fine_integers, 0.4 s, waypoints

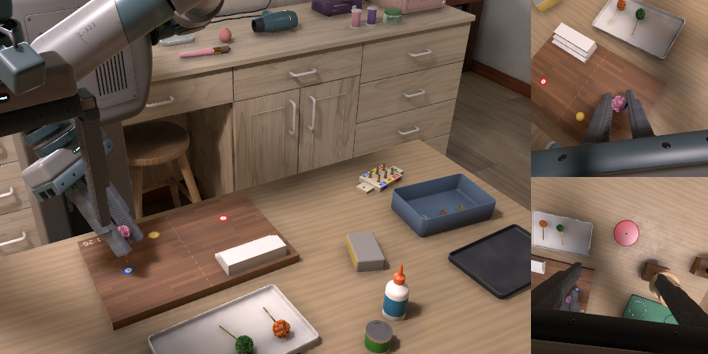R 684 -251 263, 0 0 -100, 0 -100 0, 128. L 510 -103 74, 42 29 -86, 57 -82 0, 24. Camera 1168 -314 606, -69 48 -54, 57 82 0
68395,-25086,26296,-31411,13,38,12800,50988,-10329,7408,-27510,-8657,-7649,2352

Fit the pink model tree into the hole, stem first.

68369,-25042,26343,-31425,20,24,12800,50988,-10333,6808,-27560,-8735,-7650,1851
